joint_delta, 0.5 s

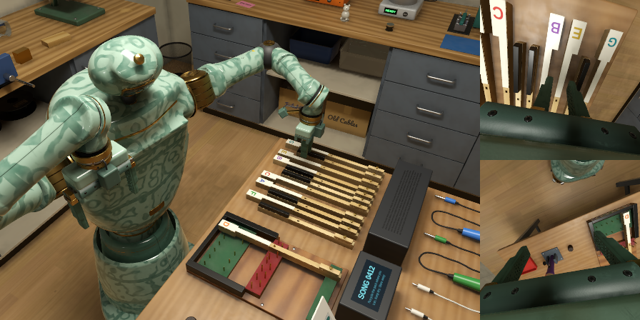R joints 142 54 -75 122 -104 147 -158, 345 -224 1106, 0 0 -100, 0 100 0, 110. L joints 126 88 -107 121 128 -111 79, 421 419 867, 1 -1 -100, -17 99 -1, 25. Torso joints 182. Base. Camera 903 -476 1707, -49 57 -66, 77 64 -1

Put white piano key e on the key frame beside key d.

L480508492499466531480493 B500500500
